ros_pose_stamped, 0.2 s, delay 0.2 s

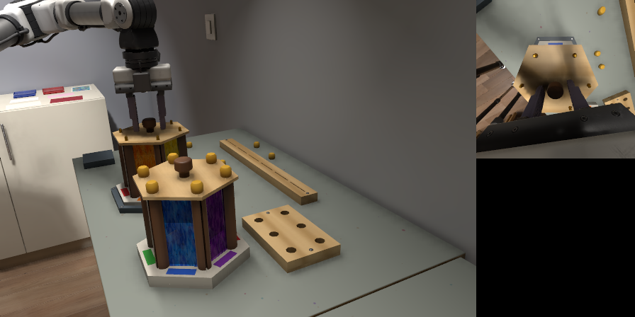R 599 51 162, -1 0 -100, 99 -16 -1, 44. Base. Camera 551 -798 388, 25 90 -35, 96 -29 -5
pose: {position: {x: 0.5991, y: 0.0507, z: 0.1620}, orientation: {x: -0.760, y: -0.650, z: 0.002, w: 0.002}}
gripper: {position: 0.0443}
base: {forward: 0.0000, left: 0.0000, turn_left: 0.000}

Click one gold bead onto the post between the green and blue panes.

pose: {position: {x: 0.6125, y: 0.0654, z: 0.2093}, orientation: {x: -0.787, y: -0.617, z: -0.009, w: 0.007}}
gripper: {position: 0.0323}
base: {forward: -0.0001, left: -0.0001, turn_left: 0.000}
